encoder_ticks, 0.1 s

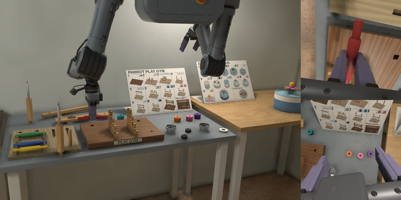R joints -6 -8 6 139 22 -107 -48, 408 -257 435, 47 17 -87, 34 -94 0, 94. L joints -30 17 10 109 -67 -69 -22, 212 313 139, 0 1 -100, 100 5 0, 19. Torso joints 738. Base. Camera -1145 481 615, 91 -30 -28, -31 -95 3
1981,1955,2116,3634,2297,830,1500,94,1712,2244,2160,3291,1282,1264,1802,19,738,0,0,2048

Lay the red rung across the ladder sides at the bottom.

1981,1955,2116,3634,2297,829,1500,94,1698,2246,2058,3322,1378,1228,1806,0,738,0,0,2048
